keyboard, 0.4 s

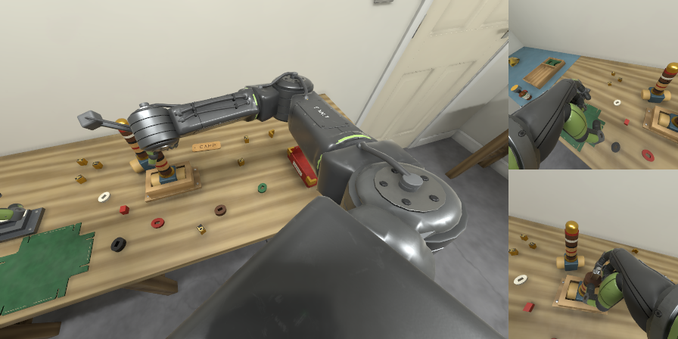R -271 397 344, -38 92 -5, -12 0 99, 13, tips 19 27 107, 19 65 108, 6 45 63, -10 43 56, -22 42 51. L -435 311 156, 16 92 36, 91 0 -41, 30, tips 16 -16 107, 16 -78 107, 6 -43 74, -10 -40 66, -21 -39 60. Base. Head -41 53. Camera 547, 0 80 60, 100 0 0

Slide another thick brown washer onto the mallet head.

R> z2 thumb 0 -8 3 index -1 11 4
